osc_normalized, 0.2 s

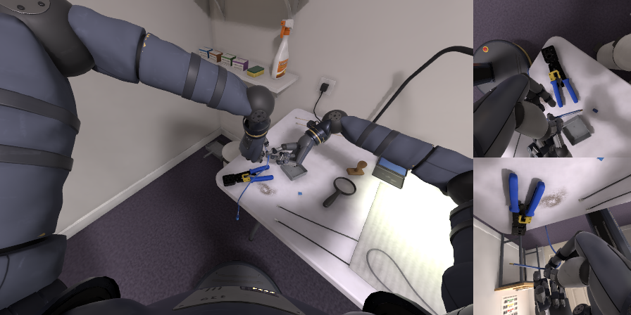R 490 -96 918, -5 100 -4, -52 -6 -86, 0, tips 15 42 125, 17 51 126, 6 45 63, -10 43 56, -22 42 51. L 500 -66 938, 45 -58 -68, 28 -63 72, 11, tips 15 -28 124, 15 -66 125, 6 -43 75, -10 -41 66, -22 -39 60. Base. Head 2 50. Camera 128 3 1323, 65 3 -76, 4 -100 0

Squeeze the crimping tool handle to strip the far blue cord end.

[0.000, 0.000, 0.000, 0.000, 0.000, 0.000, 1.00, 0.000, 0.000, 0.000, 0.000, 0.000, 0.000, 0.000, 0.000, 0.000, 0.000, 0.000, 0.000, 0.000, 0.000, 0.000, 0.001, -0.002, -0.011, -0.041, -0.009, 0.014, 0.79, 0.000, -0.006, 0.000, 0.000, 0.007, -0.001, 0.000, 0.000, 0.000, 0.000, 0.000, 0.000, 0.000, 0.000, 0.000, 0.000, 0.000, 0.000, 0.000, 0.000]
